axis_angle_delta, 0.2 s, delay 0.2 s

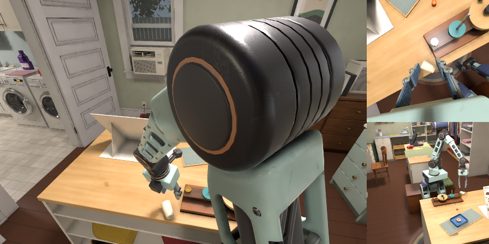R 423 162 125, 27 -14 -95, -46 -89 0, 51. Base. Camera 10 132 685, 85 -4 -52, -4 -100 0

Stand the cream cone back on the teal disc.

position: -1.2 1.2 -3.0; rotation: -0.04 -0.23 0.97 32.0
base: 0.0 0.0 0.0
